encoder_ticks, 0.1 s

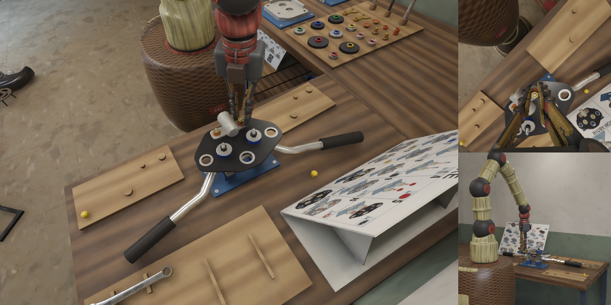R joints 2 -7 35 115 0 37 37, 430 -14 992, 0 0 -100, 62 78 -1, 14. Torso joints 245. Camera 807 -197 1422, -54 20 -82, 43 90 -7
2071,1970,2446,3354,2044,2471,2464,14,245

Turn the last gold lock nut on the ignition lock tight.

2072,1971,2446,3353,2048,2472,2481,7,245
